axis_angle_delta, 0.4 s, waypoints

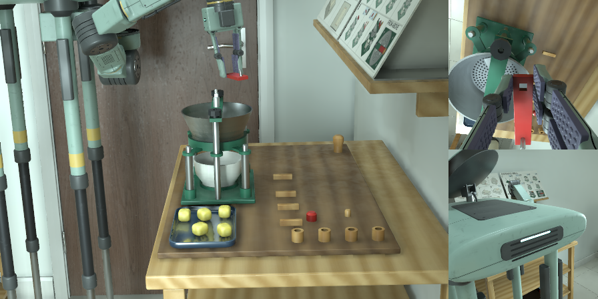R 555 -454 284, 12 -8 -99, 96 27 9, 23. Base. Camera 549 -2126 589, -1 96 -29, 100 0 -3

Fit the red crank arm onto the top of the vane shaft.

position: -3.3 -8.0 0.2; rotation: -0.04 0.27 -0.96 15.2; gripper: 0.0
base: 0.0 -0.1 0.0
